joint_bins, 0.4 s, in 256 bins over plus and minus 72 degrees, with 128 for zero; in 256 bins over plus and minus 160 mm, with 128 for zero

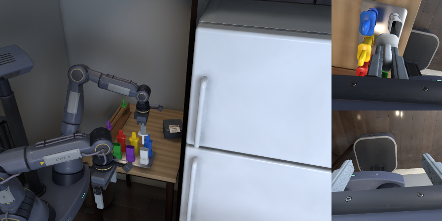R joints -10 14 19 79 -22 97 28, 418 -156 331, 0 0 -100, 0 -100 0, 110. L joints 23 7 11 95 -21 76 -1, 395 366 215, -1 -1 -100, 11 -99 1, 11. Torso joints 495. Base. Camera 743 -785 1114, -17 82 -54, 98 22 3

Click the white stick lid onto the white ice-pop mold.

128 128 128 128 128 128 128 255 125 130 131 130 125 126 126 15 128 128 128 128
